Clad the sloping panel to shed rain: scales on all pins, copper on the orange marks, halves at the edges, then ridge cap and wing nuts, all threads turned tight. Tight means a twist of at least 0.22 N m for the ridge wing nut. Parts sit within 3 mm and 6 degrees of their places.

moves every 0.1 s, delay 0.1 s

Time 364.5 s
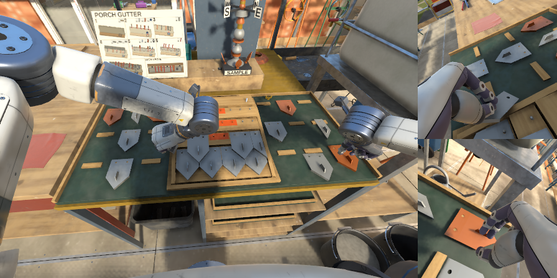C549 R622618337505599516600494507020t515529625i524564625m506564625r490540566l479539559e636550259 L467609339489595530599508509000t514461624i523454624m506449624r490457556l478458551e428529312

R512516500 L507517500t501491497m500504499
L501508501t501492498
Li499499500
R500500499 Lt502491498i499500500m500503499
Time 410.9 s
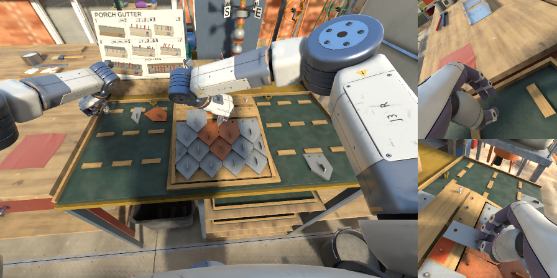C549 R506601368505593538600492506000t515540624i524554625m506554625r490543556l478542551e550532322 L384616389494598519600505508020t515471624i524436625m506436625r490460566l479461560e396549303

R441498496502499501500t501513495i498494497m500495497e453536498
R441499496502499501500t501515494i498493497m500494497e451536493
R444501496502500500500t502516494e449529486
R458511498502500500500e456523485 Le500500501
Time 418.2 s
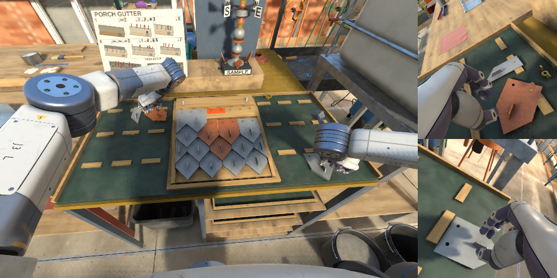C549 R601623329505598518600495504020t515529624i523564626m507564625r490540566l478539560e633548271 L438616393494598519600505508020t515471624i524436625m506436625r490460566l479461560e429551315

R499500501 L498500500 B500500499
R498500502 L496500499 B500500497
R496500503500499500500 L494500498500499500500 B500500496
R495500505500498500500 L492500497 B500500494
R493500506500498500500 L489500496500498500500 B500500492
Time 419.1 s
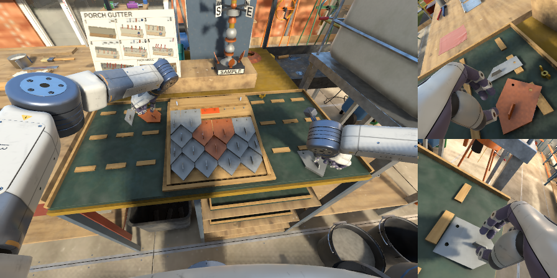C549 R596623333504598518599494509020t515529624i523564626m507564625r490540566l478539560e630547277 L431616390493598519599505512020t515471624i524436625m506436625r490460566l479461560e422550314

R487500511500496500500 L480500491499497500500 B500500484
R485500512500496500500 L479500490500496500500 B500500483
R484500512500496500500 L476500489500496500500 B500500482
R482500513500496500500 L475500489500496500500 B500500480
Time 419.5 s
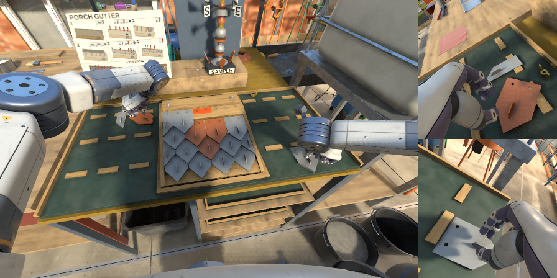C549 R591623337503598518599494513020t515529624i523564626m507564625r490540566l478539560e627546283 L423616387492598518598505517020t515471624i524436625m506436625r490460566l479461560e416549311

R482500514500496500500 L474500488500496500500 B500500479
R480500514500495500500 L474500487500495500500 B500500478
R480500514500495500500 L473500486500495500500 B500500478
R478500514500495500500 L472500485500495500500 B500500477
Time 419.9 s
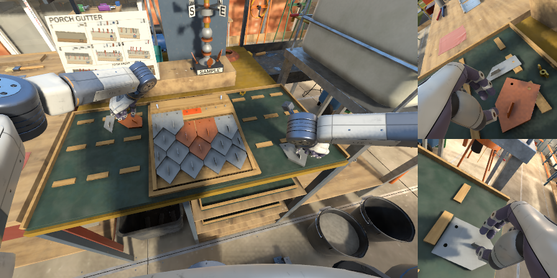C549 R583623343502598518598494520020t515529624i523564626m507564625r490540566l478539560e622545290 L413616382491598518597505523020t515471624i524436625m506436625r490460566l479461560e407548308

R478500514500495500500 L472500484500495500500 B500500477
R477500514500495500500 L472500483500495500500 B500500476
R477500513500495500500e483497518 L472500482500495500500 B500500476
R477500513500495500500e482495518 L472500482500495500500 B500500476
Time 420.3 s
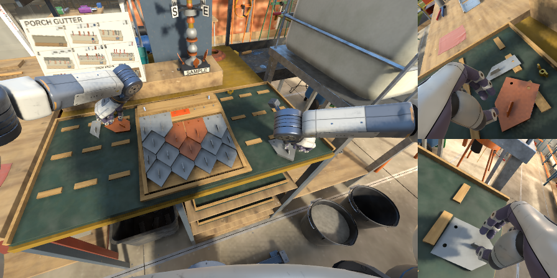C549 R574623348501598518596494526020t515529624i523564626m507564625r490540566l478539560e616545298 L401616375490598517596505529020t515471624i524436625m506436625r490460566l479461560e398547303

R477500512500495500500 L473500482500495500500 B500500477
R476500512500495500500 L473500482500494500500 B500501476
R476500512500495500500 L474500481499495500500 B500501477
R476500511500495500500 L474500481499495500500 B500500477
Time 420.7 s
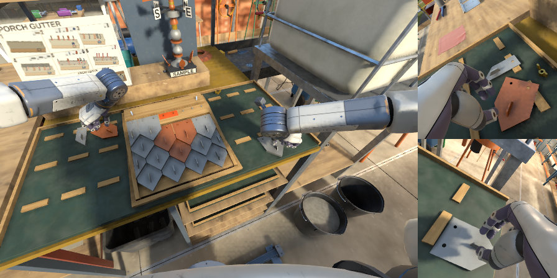C549 R563624354500598518594494534020t515529624i523564626m507564625r490540566l478539560e607545305 L389616367488598516593505537020t515471624i524436625m506436625r490460566l479461560e388546297

R477500510500495500500 L475500481500495500500 B500500478
R479500510500495501500 L478500482500495500500 B500500478
R480500509500495501500 L479500482500496500500 B500500480
R480500508500496500500 L479500482500496500500 B500500481
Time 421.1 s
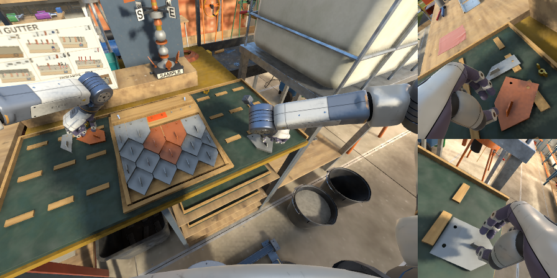C549 R555624358498598518592495540020t515529624i523564626m507564625r490540566l478539560e602545309 L381617361487598515590505542020t515471624i524436625m506436625r490460566l479461560e382546291

R481500507500496500500 L481500483500496500500 B500500482
R481499506500496500500 L482500484500496500500 B500500482
R483500506500497500500 L484500486500497500500 B500500484
R485500505500497500500 L486500487500497500500 B500500486
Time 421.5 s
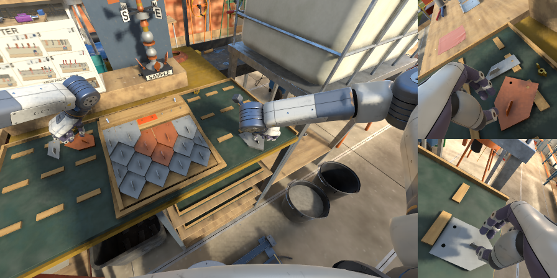C549 R548624360497598518589495545020t515529624i523564626m507564625r490540566l478539560e597545313 L373616354487598515588505547020t515471624i524436625m506436625r490460566l479461560e376545285

R487500504500497500500 L488500488500497500500 B500500488
R488500504 L489500489500497500500 B500500489
R490500503500498500500 L491500491 B500500490
R492500502 L492500493500498500500 B500500492
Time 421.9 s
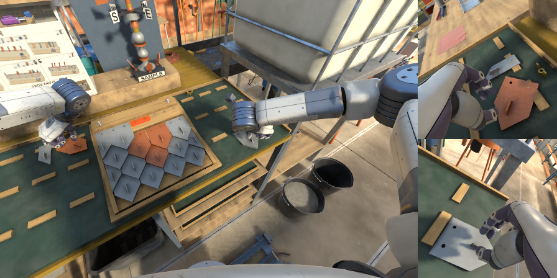C549 R542624362497598517588494547020t515529624i523564626m507564625r490540566l478539560e592546315 L368616349486598514586505551020t515471624i524436625m506436625r490460566l479461560e373545281

R494500502500498500500 L494500494 B500500494
R495500502 L496500496 B500500496
R497500501 L498500497
L499500499
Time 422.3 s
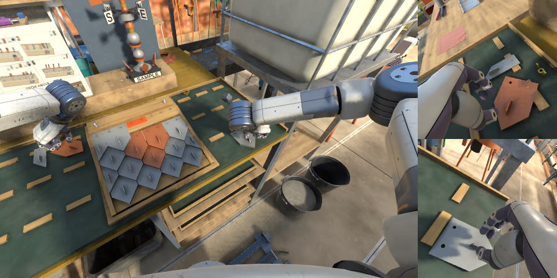C549 R540624363496598517587494549020t515529624i523564626m507564625r490540566l478539560e591546316 L366617347486598514585505552020t515471624i524436625m506436625r490460566l479461560e371545279

hold
hold
hold
L499501503500489500500
L498503506500477500500
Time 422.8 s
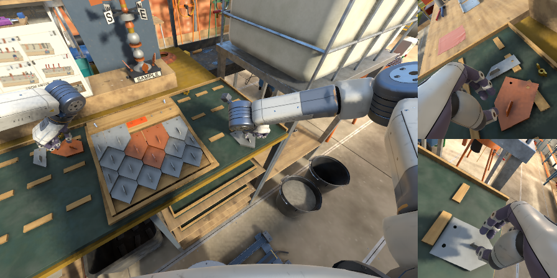C549 R540624363496598517587494549020t515529624i523564626m507564625r490540566l478539560e590546316 L366616347486598514585505552020t515471624i524436625m506436625r490460566l479461560e371545279

L498505510500471500500
L498507510500471500500
L498508509500471500500
L498510506500471500500
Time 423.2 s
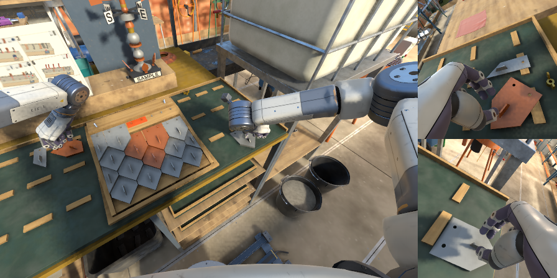C549 R540624363497598517587494549020t515529624i523564626m507564625r490540566l478539560e590546316 L365618350482598508562505578020t515471624i524436625m506436625r490460566l479461560e379549288

L499512504500473500500
L499514503500477500500
L499510502500486500500
hold
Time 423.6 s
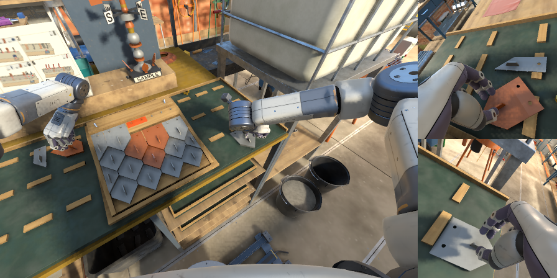C549 R540624363497598517587494549020t515529624i523564626m507564625r490540566l478539560e591546316 L364623351480598501530505595020t515471624i524436625m506436625r490460566l479461560e389556297

hold
hold
hold
hold
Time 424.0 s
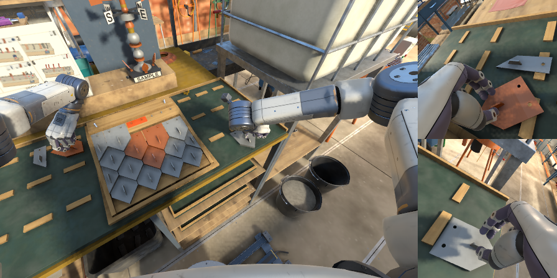C549 R540624363496598517587494549020t515529624i523564626m507564625r490540566l478539560e590546316 L364624352480598500525505597020t515471624i524436625m506436625r490460566l479461560e390557299

L499500501
hold
hold
hold
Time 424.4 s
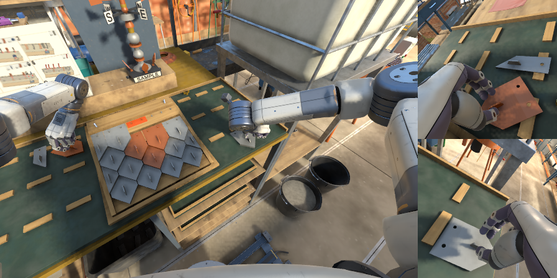C549 R540624363496598517587494549020t515529624i523564626m507564625r490540566l478539560e591546316 L364624352480598500525505597020t515471624i524436625m506436625r490460566l479461560e391557299

L500508501500500501500
L499515502
L499513502
L500505501
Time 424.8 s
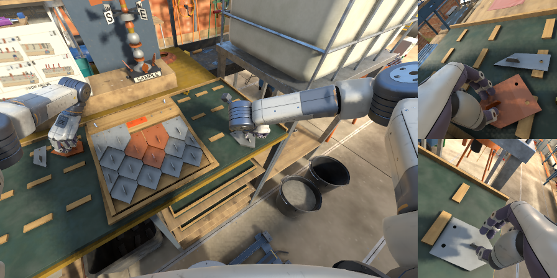C549 R540624363496598517587494549020t515529624i523564626m507564625r490540566l478539560e591546316 L363627352479598500525505597020t515471624i524436625m506436625r490460566l479461560e392559300

hold
hold
hold
hold
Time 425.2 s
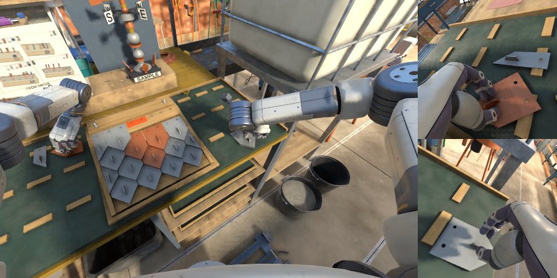C549 R540624363496598517587494549020t515529624i523564626m507564625r490540566l478539560e591546316 L363628352479598500525505597020t515471624i524436625m506436625r490460566l479461560e393560300

L500502501500501500500t500495500i500505500m500504500
L500503500
Lt500495500i499505500m500504500
Lt500496500i499505500m500504500
Lt500496500i500505500m500504500
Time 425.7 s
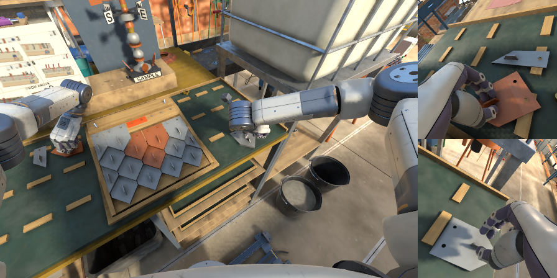C549 R540624363496598517587494549020t515529624i523564626m507564625r490540566l478539560e590546316 L363629352479598500526505596012t515466624i524441625m506439625r490460566l479461560e392560300

Lt500496500i500505500m500504500
Lt500496500i500505500m500504500
Lt500495500i500505500m500504501
Lt500500499i500501500m500504501
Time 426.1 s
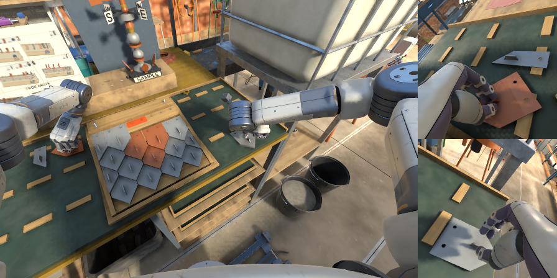C549 R540624363496598517587494549020t515529624i523564626m507564625r490540566l478539560e590546316 L363629352479598500526505596002t515463625i524446626m506444625r490460566l479461560e392560300

Lt500497499i499503499m499500500
Lt501490497i498506498m500502498r500500499l500500499
Lt501483494i498508497m500504497r500500497l500500497
Lt502480493i498510496m500506497l501500497
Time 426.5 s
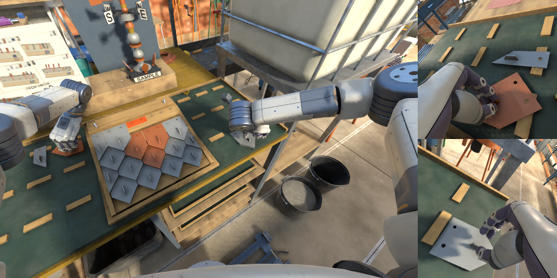C549 R540624363496598517587494549020t515529624i523564626m507564625r490540566l478539560e590546316 L363628352479598500526505596000t515462625i524448626m506447625r490460566l479461559e392560300

L500499500t502482493r500500497
L500490500r500500497l501499497
L501478500m499506497
L509462501500503501500r500500497l500500498
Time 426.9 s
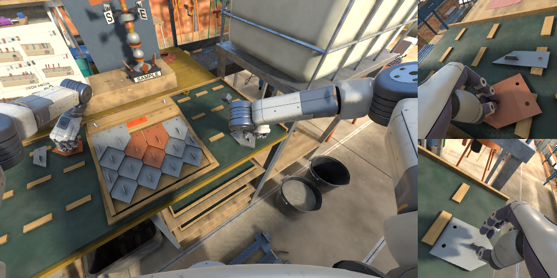C549 R540624363497598517587494549020t515529624i523564626m507564625r490540566l478539560e591546316 L364626352479598500526505596000t515460624i525448626m507447625r490460561l479461555e391558299

Re499500500 L520452501500506501500r500500497l500500498e489464493
L529447501501508502500e492455492
L534451501501510502500e498457496
L541459502500512503500r499499498l500499499e504463497
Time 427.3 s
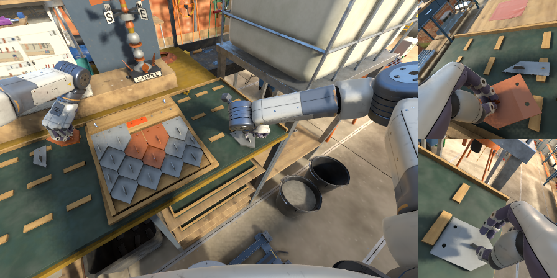C549 R540624363496598517587494549020t515529624i523564626m507564625r490540566l478539560e591546316 L372608353477597503534505594000t515460624i525448626m506447625r491460558l479460553e388542296

L548470502500513503500e510470502
L555484502501515504500e513478505
L559495503501517504500r500498499l500499499e517486509
L560502503502517503500e523485512
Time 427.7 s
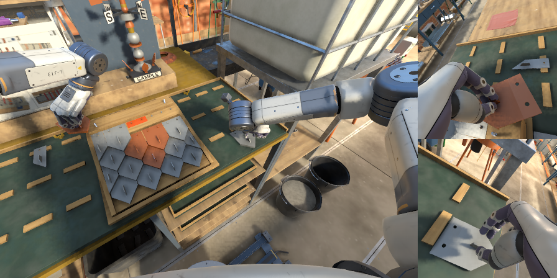C549 R540624363497598517587494549020t515529624i523564626m507564625r490540566l478539560e591546316 L388597354474596508549506587000t515460624i525448626m506447625r490459557l478459552e391534297

L560505503502517503500e527486514
L559506502502517503500e528492515
L559505502502517503500e529496515
L559506502502517503500e532498515
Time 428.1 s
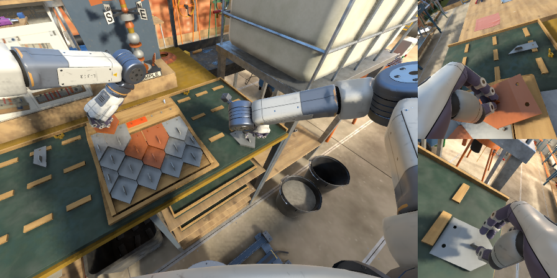C549 R540624363497598517587494549020t515529624i523564626m507564625r490540566l478539560e590546316 L412599355472595517568507573000t515460624i525448626m506447625r490458556l478459551e401529302

L556507503502516503500
L541516503502512502500
L523522504501508501500
L509517503
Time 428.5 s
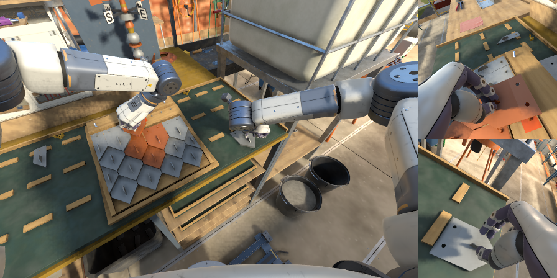C549 R540624363496598517587495549020t515529624i523564626m507564625r490540566l478539560e590546316 L434603356473593526582508557000t515460624i525448626m506447625r490458556l478459551e413530308

L502507501
hold
hold
hold
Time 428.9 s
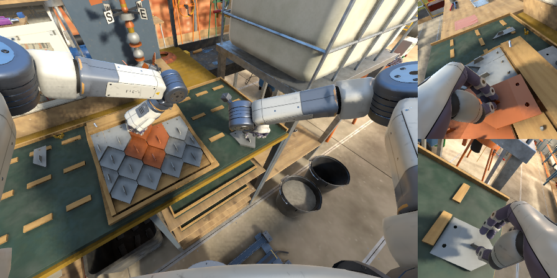C549 R540624363497598517587494549020t515529624i523564626m507564625r490540566l478539560e591546316 L436607357474593527584508554000t515460624i525448626m506447625r490458556l478459551e416532309

Lt503483494i496510496r500499499
R499501500
R497502500 L499502501500496499500
R495504499501500500500 L498504501500492498500
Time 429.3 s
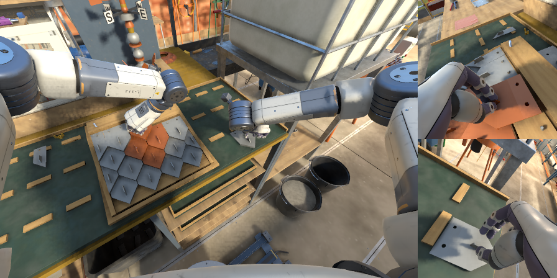C549 R540624363496598517587495549020t515529624i523564626m507564625r490540566l478539560e590546316 L436607357474593527584508554000t515460624i523448626m506447625r490457556l478459551e416532309

R496506499 L498506501499493498500
R498507499 L499506501
R500506500 L500507501500499500500
R500505500 L500507501
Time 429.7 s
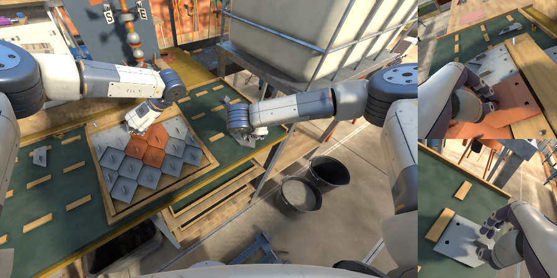C549 R538626363497598518587494549020t515529624i523564626m507564625r490540566l478539560e589547316 L436609357474594524579507560000t515460624i523448626m506447625r490457556l478459551e416534310

R500503500
hold
hold
R500502500499499500500t500504500i500494500m500495500 L500501500t501491497i499505498m500504498
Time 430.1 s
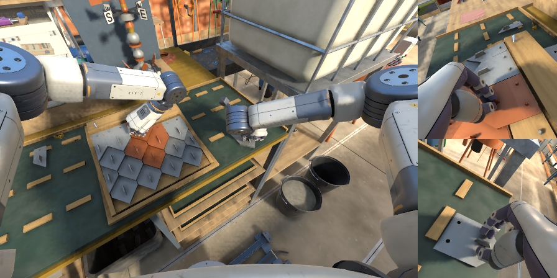C549 R538628363496598518587494549020t515529624i523564626m507564625r490540566l478539560e589548317 L435611358473593524579507561000t515460624i523448626m506447625r490457556l478459551e416536311

R500504500 Lt500499500i500500501m500501500
R500503500499500499500t500504500i500493499m500495500 Lt500502500i500498500m500498500
Rt500504500i500493499m500495500 L499500500t500504500i500495500m500496500
Rt500504500m500495500 L499492500t500510499i500489500m500489500r500501502l500501501
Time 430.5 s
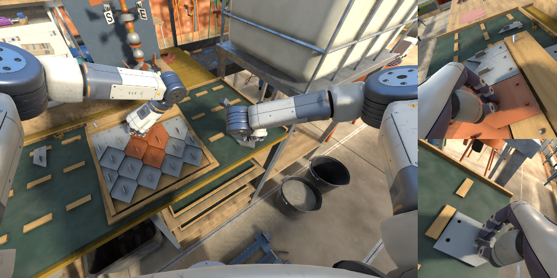C549 R538628363497599517587494550008t515534624i523556625m507558625r490540566l478539560e588548317 L435611358473593524579507561003t515463625i523446626m506445625r490457556l478459551e416536311

Rt500504500i500496500m500495500 L497483500t500511499i500488500r500504503l501503503
R500501500t500504500i500501500m500495500 L485478497499500499500t500506500i501493500m500494501r500502506l501502505
Rt500504500m500495500 L469479494499501499500i501498499m500499500r500501504l500501503
Rt500501500i500499500m500499500 L455485491499501499500r500500503l500500502
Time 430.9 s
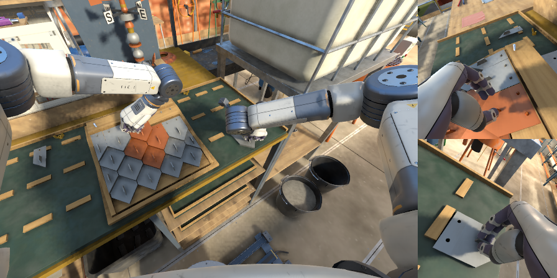C549 R538628363497599517587494550001t515537624i524554625m507553625r490540566l478539560e588548317 L431605357474594523579507561022t514472624i523435626m506435625r490460560l479461555e413532309

Rt500506498i499496499m499498499r500500499l500500499 L448491490498501499500t501499500r500500502l501501502
Rt501512496i499493498m499495497r500500497l501500497 L446496489498501498500r500500502l501500502
Rt502516494i498491497m499492496 L446497489498502498500r500500502e462494474
Rt502515494m499492496r500500497l501501497 L446496489498502499500r500500502l500500502e465495473
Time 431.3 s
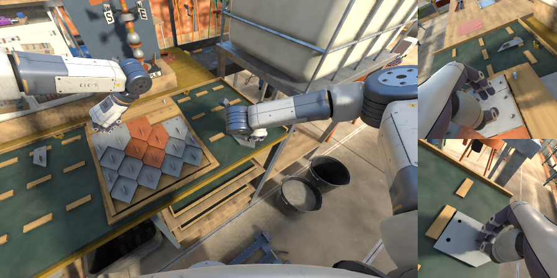C549 R538628363497599517587494550000t515540624i524553625m506553625r490540564l479539557e588548317 L408601352477595521581506559020t515471624i524436625m506436625r490460563l479461557e394528297

R500500500t502515494m499491496r500500497l501501497 L446497489498501499500r500500502e469495473
R500491500i498491497 L447502489498501499500r500500502e470501473
R497480500r500500497l500500498 L447507490498501499500l500499501e472505474
R486470501501500501500t501511497i499494498m500495498l500500498 L448513490498501499500e475508476
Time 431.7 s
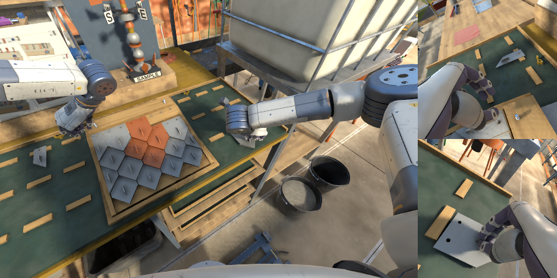C549 R538626363497599517587494550000t515539624i523553626m506552625r490540561l479540555e588548317 L390601348479596519582506557020t515471624i524436625m506436625r490460565l479462559e384527289

R473467501502499502500r500501497l500500498 L448516489498501499500e477510477
R460472502503499502500t501513495i499494497m500495497l500501498 L449518489499501499500e476519477
R451479502504499502500t501515494i498493497m499493496r500501498 L449519490499501499500e477522476
R447483502504500501500t502516493i498492497r500501499 L449519490498501499500e479524476
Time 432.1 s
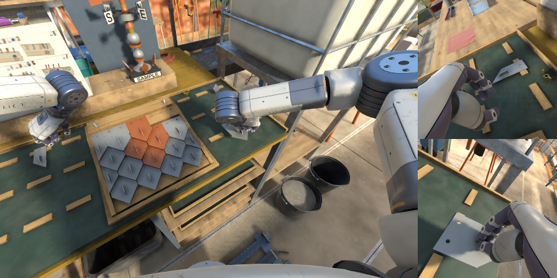C549 R526615363495598520586494550000t515539624i524553625m507553625r490541558l479540552e583542319 L369607344481597517583506556020t515471624i524435625m506436625r490460566l479461560e374532280

R447484502505499502500r500501499l500501499 L449519490498502499500e482521477
R448484502505499502500 L449518490e485521480
R449485501505499502500r499501499 L452519490499501499500e488519482
R448487501504499502500 L465523492e493517490
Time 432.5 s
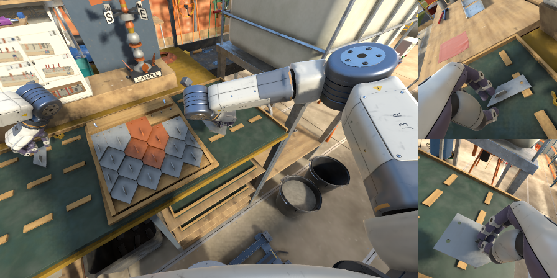C549 R505608364493596526586493551000t515539624i524552626m506552625r490541557l478541551e566541323 L349615340483597515584506554020t515471624i524435625m506436625r490460566l479461560e367541271

R447489502504499503500 L478526495e497516497
R447492502504499503500 L491519499500501500500e499512500
R447492502505499503500
R446493502505499502500e455515495
